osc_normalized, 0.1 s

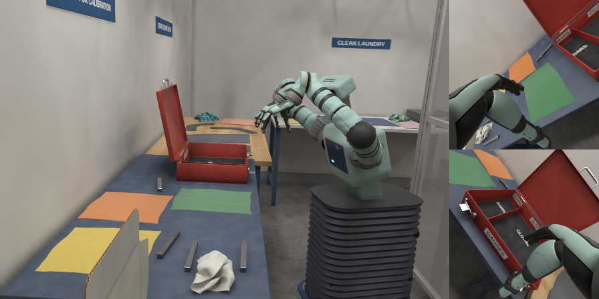R 420 -173 212, 0 0 -100, 100 0 0, 81, tips 13 -10 103, 18 89 104, 3 90 105. L 501 229 264, 0 0 -100, -100 0 0, 81, tips 13 10 103, 18 -89 104, 3 -90 105. Base. Camera 944 1643 528, -17 -96 -23, -99 17 4

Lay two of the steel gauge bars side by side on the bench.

[0.000, 0.000, 0.000, 0.000, 0.000, 0.000, -1.00, 0.000, 0.000, 0.000, 0.000, 0.000, 0.000, 0.000, 0.000, 0.000, 0.000, 0.000, 0.000, 0.000, 0.000, 0.000, -1.00, 0.000, 0.000, 0.000, 0.000, 0.000, 0.000, 0.000, 0.000, 0.000, 0.097, 0.171, -0.028]
